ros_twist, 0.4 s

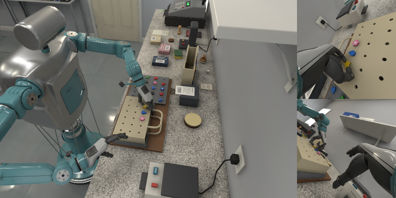R 489 -316 154, 58 52 -63, 45 45 77, 96, tips 15 -12 123, 21 106 124, 4 106 125. L 556 -19 83, -3 4 -100, -81 59 5, 12, tips 18 -28 106, 17 -65 108, 7 -45 66. Base. Camera 688 -697 859, -12 69 -72, 99 17 0

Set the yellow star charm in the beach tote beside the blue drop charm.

right_twist: {linear: {x: 0.000, y: 0.000, z: 0.000}, angular: {x: 0.00, y: 0.00, z: 0.00}}
right_gripper: {position: 0.096}
right_thumb: {thumb_x: 0.000, thumb_y: 0.000, thumb_z: 0.000}
right_index: {index_x: 0.000, index_y: 0.000, index_z: 0.000}
right_middle: {middle_x: 0.000, middle_y: 0.000, middle_z: 0.000}
left_twist: {linear: {x: 0.001, y: 0.000, z: 0.001}, angular: {x: 0.00, y: 0.00, z: 0.00}}
left_gripper: {position: 0.016}
left_thumb: {thumb_x: 0.000, thumb_y: 0.011, thumb_z: 0.003}
left_index: {index_x: -0.004, index_y: -0.017, index_z: 0.003}
left_middle: {middle_x: 0.000, middle_y: 0.003, middle_z: 0.000}
cmd_vel: {linear: {x: 0.000, y: 0.000}, angular: {z: 0.000}}
